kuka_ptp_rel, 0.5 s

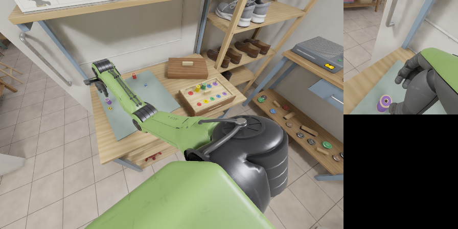R joints 50 -13 61 -75 2, 711 6 964, -3 17 -99, 99 14 0, 35, tips 15 21 124, 24 72 125, 6 72 126, -10 40 66. Torso joints 724. Base. Camera 106 -41 1465, 43 -31 -85, -59 -81 0

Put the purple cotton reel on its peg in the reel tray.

PTP_REL {A1 -0.22, A2 0.06, A3 -0.35, A4 0.56, A5 -0.06}
GRIP(35.0)
SET_torso({t1 1.7})
